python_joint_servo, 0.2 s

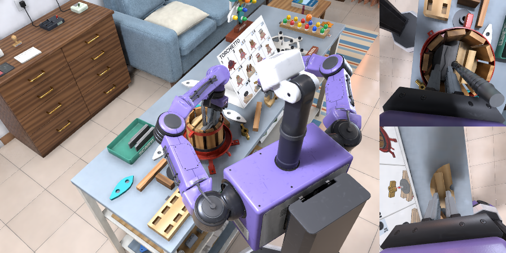R joints 109 43 42 73 80 72 71, 606 -411 40, 10 -22 -97, -92 -40 0, 17. L joints 107 1 75 69 -29 -119 39, 498 -20 182, -9 22 -97, 91 41 0, 17. Torso joints 721. Base. Camera -359 457 1206, 63 -27 -73, -49 -87 -10
right.servo_j([1.895, 0.756, 0.731, 1.274, 1.400, 1.259, 1.241])
right.gripper.move(0.017)
left.servo_j([1.869, 0.020, 1.309, 1.207, -0.501, -2.083, 0.682])
left.gripper.move(0.017)
torso.move(0.721)
base.move(0.000, 0.000, 0.000)

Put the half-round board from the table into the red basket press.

right.servo_j([1.918, 0.760, 0.730, 1.287, 1.404, 1.279, 1.213])
right.gripper.move(0.000)
left.servo_j([1.880, 0.018, 1.309, 1.204, -0.487, -2.093, 0.686])
left.gripper.move(0.000)
